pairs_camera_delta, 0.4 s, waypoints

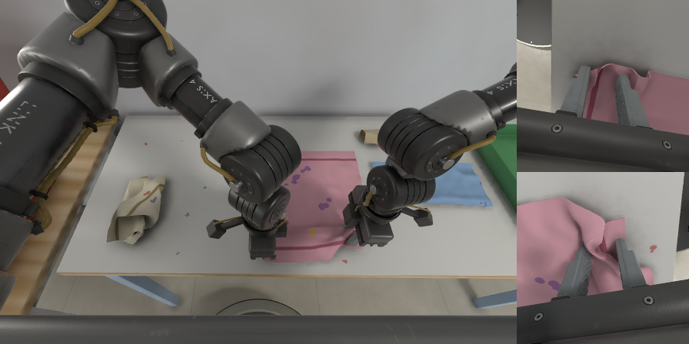R 211 140 568, -7 57 82, -1 82 -58, 30. L 14 159 553, 6 57 82, 1 -82 57, 30. Base. Head 0 55. Camera 566, 0 -57 -82

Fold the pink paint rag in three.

R: position x=-1 y=-7 z=-9 rotation rx=+0.0 ry=+0.7 rz=-0.7 grip=+10 | L: position x=+1 y=-8 z=-8 rotation rx=-0.2 ry=-0.8 rz=+0.5 grip=+10 | base forward=+0 left=+0 turn_left=+0.0
